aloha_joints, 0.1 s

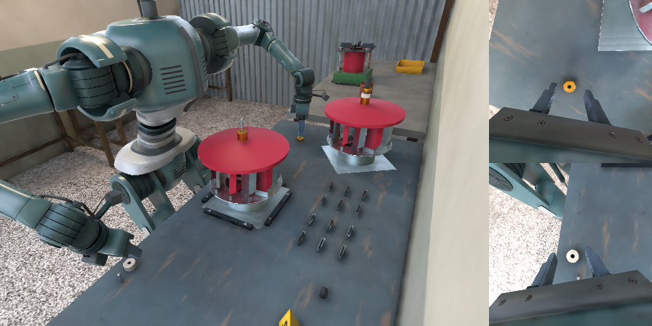R joints 88 111 -126 126 -80 63 -104, 163 -350 53, -17 47 -87, 94 34 0, 53. L joints 100 93 -129 119 -106 66 50, 295 422 51, 0 0 -100, 34 -94 0, 52. Torso joints 406. Base. Camera 663 -596 561, -46 72 -52, 86 51 -6
[1.740, 1.624, -2.243, 2.083, -1.845, 1.143, 0.866, 0.48, 1.532, 1.932, -2.199, 2.201, -1.402, 1.100, -1.822, 0.48, 0.406, 0.000, 0.000, 0.000]

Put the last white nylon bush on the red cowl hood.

[1.739, 1.623, -2.244, 2.082, -1.845, 1.142, 0.867, 0.48, 1.516, 1.910, -2.215, 2.186, -1.403, 1.066, -1.830, 0.48, 0.406, 0.000, 0.000, 0.000]
